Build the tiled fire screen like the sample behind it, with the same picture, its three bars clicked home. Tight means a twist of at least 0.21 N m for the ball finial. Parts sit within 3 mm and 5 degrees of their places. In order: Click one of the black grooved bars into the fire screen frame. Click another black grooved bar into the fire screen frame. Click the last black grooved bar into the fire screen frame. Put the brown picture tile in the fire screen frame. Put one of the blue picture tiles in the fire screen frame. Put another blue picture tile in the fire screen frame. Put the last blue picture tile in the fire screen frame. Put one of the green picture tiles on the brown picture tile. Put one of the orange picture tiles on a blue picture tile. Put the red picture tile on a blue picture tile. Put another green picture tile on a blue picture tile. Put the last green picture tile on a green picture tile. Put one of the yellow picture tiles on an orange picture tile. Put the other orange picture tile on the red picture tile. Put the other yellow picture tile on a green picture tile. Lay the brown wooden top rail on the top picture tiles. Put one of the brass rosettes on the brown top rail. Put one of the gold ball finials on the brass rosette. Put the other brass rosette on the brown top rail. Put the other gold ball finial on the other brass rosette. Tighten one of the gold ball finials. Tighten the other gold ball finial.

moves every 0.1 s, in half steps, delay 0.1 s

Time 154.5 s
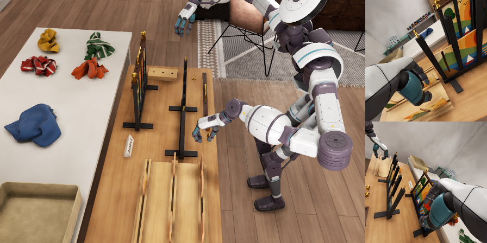C543 R519754722488599488436483425041t521527653i530588655m506588654e630729812 L545807551496600501600504498024t521464653i530420655m506420655e657734471

L499528384
L499526384500500500500
L497526384
L497526386
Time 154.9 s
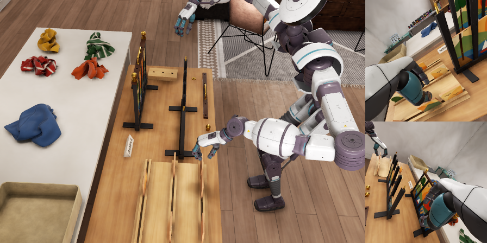C543 R519754722488599488436483425041t521527653i530588655m506588654e630729812 L544812528496600501600504498024t521464653i530420655m506420655e670732470

L497526386
L497526384
L495526384498502500500
L495528386
